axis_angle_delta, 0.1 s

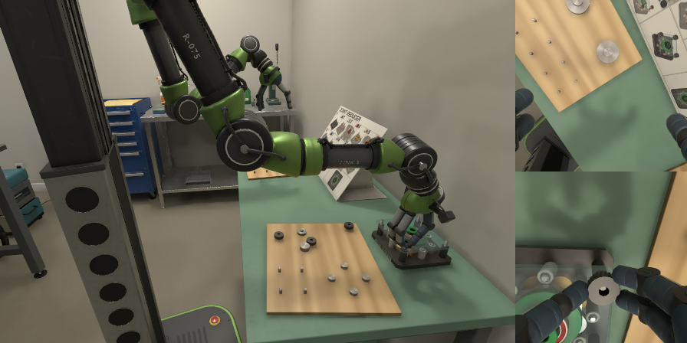R 593 -360 77, -10 1 -99, -99 9 10, 19, tips 0 -18 145, 12 18 146, -12 19 146. L 515 280 306, 17 3 -98, 65 -75 10, 111, tips 0 65 146, 12 -64 147, -12 -64 147. Base. Camera 74 -748 515, 30 86 -41, 94 -34 -3

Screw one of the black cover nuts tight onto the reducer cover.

right position: -0.1 0.0 0.2; rotation: 0.00 0.02 1.00 3.5; gripper: 0.4; thumb: 0.0 0.9 -0.3; index: 0.0 -0.5 -0.1; middle: 0.0 -0.6 -0.2
left position: 0.0 0.0 0.0; gripper: 11.2; thumb: 0.0 0.1 0.0; index: 0.0 -0.1 0.0; middle: 0.0 0.0 0.0
base: 0.0 0.0 0.0
